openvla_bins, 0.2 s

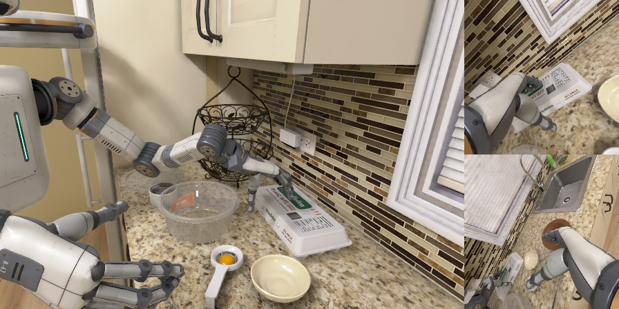R -106 102 344, 57 1 82, 68 55 -48, 96, tips 15 -12 123, 21 106 124, 4 106 125, -13 107 122, -28 104 102. L 98 118 730, 21 90 37, -93 30 -19, 94, tips 15 8 124, 21 -100 125, 5 -103 126, -13 -101 122, -27 -97 106. Camera 477, 3 -94 -34

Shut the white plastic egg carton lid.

128 128 128 128 128 128 255 128 128 128 128 128 128 128 128 128 128 128 128 128 128 128 120 96 114 130 131 118 250 128 128 128 128 128 128 128 128 128 128 128 128 128 128 128
